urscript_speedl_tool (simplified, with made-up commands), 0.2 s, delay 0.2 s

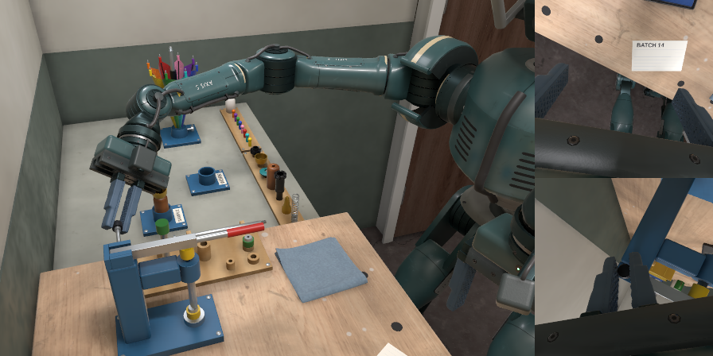R -217 457 538, -11 49 -87, 75 61 24, 13. L 252 410 309, 0 100 0, -55 0 83, 110. Base. Camera 1440, 1 57 82, 100 -1 0

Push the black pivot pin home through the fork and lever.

right: speedl(in_tool([-0.008, 0.003, 0.020, 0.00, 0.00, 0.00]), a=5)
right: rq_move(239)
left: speedl(in_tool([0.000, 0.000, 0.000, 0.00, 0.00, 0.00]), a=5)
left: rq_move(0)
set_base([0.000, 0.000, 0.00])
